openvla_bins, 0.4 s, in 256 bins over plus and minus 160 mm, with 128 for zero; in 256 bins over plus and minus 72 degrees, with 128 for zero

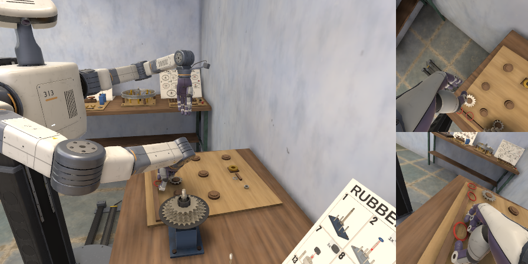R -147 200 893, -29 91 28, -24 -36 90, 29, tips 16 16 107, 16 77 108, 6 44 74, -10 40 67, -21 39 59. L -49 -113 1082, -2 93 -36, -2 -36 -93, 31, tips 24 -57 117, 21 -103 125, 4 -103 125, -12 -104 122, -28 -102 103. Base. Camera 526, 0 -93 -36

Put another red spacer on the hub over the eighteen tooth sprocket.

128 131 129 128 128 128 75 128 130 128 128 126 128 128 128 128 128 128 128 128 128 128 128 128 128 128 128 128 82 128 128 128 128 128 128 128 128 128 128 128 128 128 128 128 128 128 128
